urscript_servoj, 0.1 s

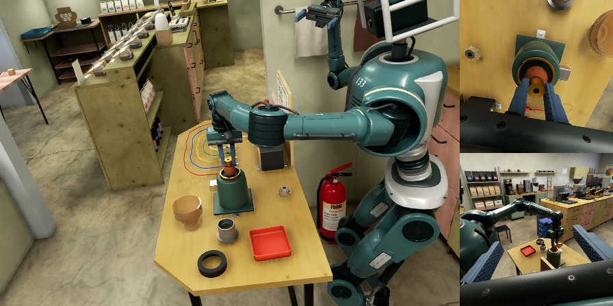R joints 50 44 24 117 -53 90 -16, 306 -244 521, 19 98 -7, 96 -18 21, 110. L joints 105 35 -108 87 -77 82 159, 517 182 181, 0 0 -100, 94 35 0, 24. Torso joints 409. Base. Camera 87 1086 798, 36 -78 -51, -93 -35 -12
servoj([0.8681, 0.7628, 0.4205, 2.0484, -0.9221, 1.5708, -0.2776]) # right
rq_move(0) # right
servoj([1.8362, 0.6167, -1.8840, 1.5222, -1.3497, 1.4290, 2.7805]) # left
rq_move(200) # left
set_torso([0.409])
set_base([0.000, 0.000, 0.0000])

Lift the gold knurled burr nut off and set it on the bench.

servoj([1.8552, 0.6219, -1.8719, 1.5250, -1.3349, 1.4497, 2.7729]) # left
rq_move(255) # left
set_base([0.000, 0.000, 0.0001])
